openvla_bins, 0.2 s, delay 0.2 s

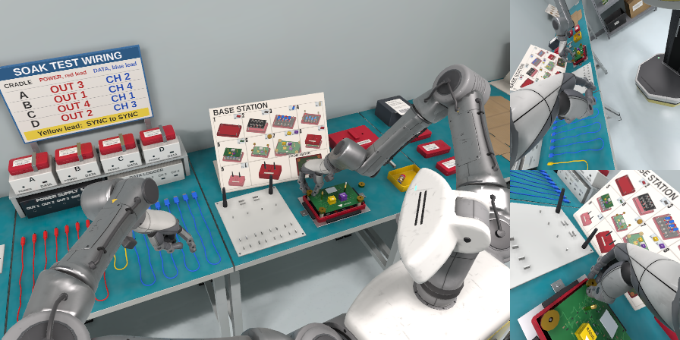R 187 70 1376, 0 77 64, -74 -43 52, 14, tips 16 35 135, 26 65 135, 7 64 135, -11 47 60. L -214 203 954, -11 81 58, -80 28 -53, 0, tips 27 -85 102, 31 -119 131, 6 -44 70, -11 -41 63. Base. Camera 998, -1 -76 -65

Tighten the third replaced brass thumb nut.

128 128 128 129 191 181 0 128 128 128 128 128 128 128 128 128 128 128 128 128 128 128 128 128 128 0 128 128 128 128 128 128 128 128 128 128 128 128 128 128 128
